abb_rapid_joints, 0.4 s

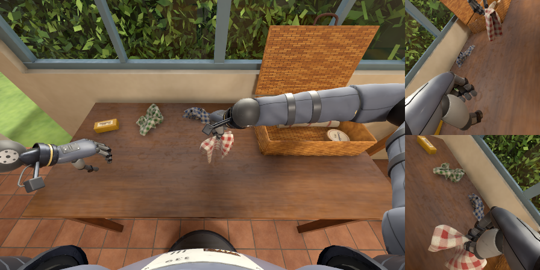R joints 94 36 -107 119 50 -59 69, 493 -52 227, 0 -2 -100, 89 46 -1, 2, tips 15 33 126, 20 49 125, 4 50 125, -12 48 122, -27 49 109. L joints 91 101 -111 124 102 -36 -36, 377 356 203, 6 -5 -100, -70 71 -8, 30, tips 15 -25 124, 21 -70 125, 4 -70 125, -13 -70 122, -28 -72 109. Torso joints 789. Base. Head 0 52. Camera 126 1 693, 62 0 -79, 0 -100 0
T_ROB_R: MoveAbsJ [94.1,36.2,-107.4,118.7,49.9,-58.7,69.5], vmax, fine, tool0;
T_ROB_R: g_MoveTo 1.5;
T_ROB_R: Set_thumb [14.8,32.7,125.5];
T_ROB_R: Set_index [20.1,48.7,125.1];
T_ROB_R: Set_middle [4.2,49.8,125.4];
T_ROB_R: Set_ring [-12.4,47.8,122.1];
T_ROB_R: Set_little [-27.1,49.3,109.4];
T_ROB_L: MoveAbsJ [90.8,101.4,-110.8,123.5,102.4,-36.0,-36.3], vmax, fine, tool0;
T_ROB_L: g_MoveTo 30.2;
T_ROB_L: Set_thumb [15.0,-24.5,124.3];
T_ROB_L: Set_index [21.1,-69.7,125.5];
T_ROB_L: Set_middle [3.7,-69.7,125.4];
T_ROB_L: Set_ring [-12.6,-69.9,121.9];
T_ROB_L: Set_little [-27.5,-72.1,108.8];
Set_torso [788.8];
Set_base [0.0,0.0,0.0];
Set_head [0.1,52.0];

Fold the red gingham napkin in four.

T_ROB_R: MoveAbsJ [101.7,45.8,-111.1,114.1,68.3,-48.0,37.8], vmax, fine, tool0;
T_ROB_R: g_MoveTo 0.0;
T_ROB_R: Set_thumb [16.5,52.3,119.4];
T_ROB_R: Set_index [19.9,39.1,121.4];
T_ROB_R: Set_middle [4.5,45.6,123.3];
T_ROB_R: Set_ring [-12.3,47.4,121.9];
T_ROB_R: Set_little [-27.5,49.7,109.4];
T_ROB_L: MoveAbsJ [90.9,101.5,-110.7,123.5,102.5,-36.1,-36.3], vmax, fine, tool0;
T_ROB_L: g_MoveTo 30.1;
T_ROB_L: Set_thumb [15.0,-24.6,124.3];
T_ROB_L: Set_index [21.1,-69.8,125.7];
T_ROB_L: Set_middle [4.2,-69.3,125.9];
T_ROB_L: Set_ring [-12.2,-69.4,121.7];
T_ROB_L: Set_little [-28.0,-71.5,109.4];
Set_torso [787.8];
